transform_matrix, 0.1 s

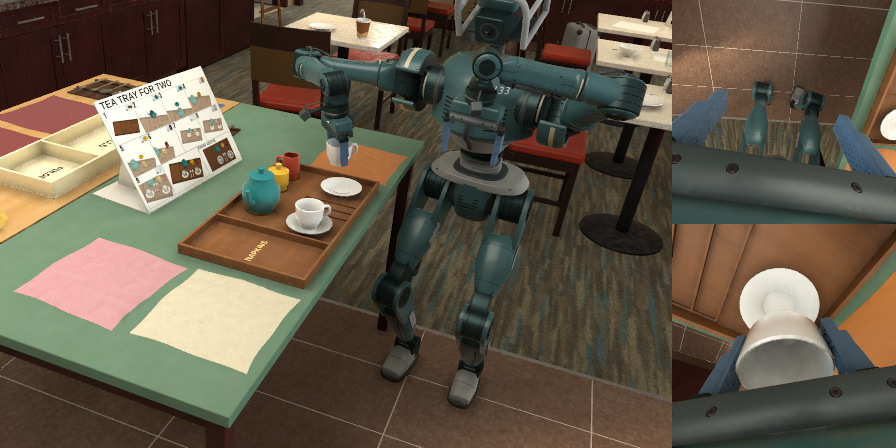R 331 -295 118, -12 8 -99, -61 -79 0, 73. L 408 84 259, 0 0 -100, 0 -100 0, 110. Base. Camera 1760 441 810, -78 -39 -49, -49 87 8
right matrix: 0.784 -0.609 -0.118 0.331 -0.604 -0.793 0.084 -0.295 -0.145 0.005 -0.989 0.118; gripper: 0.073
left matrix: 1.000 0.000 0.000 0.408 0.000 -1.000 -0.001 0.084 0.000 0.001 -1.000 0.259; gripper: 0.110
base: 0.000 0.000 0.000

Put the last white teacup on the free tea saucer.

right matrix: 0.784 -0.609 -0.118 0.329 -0.604 -0.793 0.084 -0.291 -0.145 0.005 -0.989 0.110; gripper: 0.068
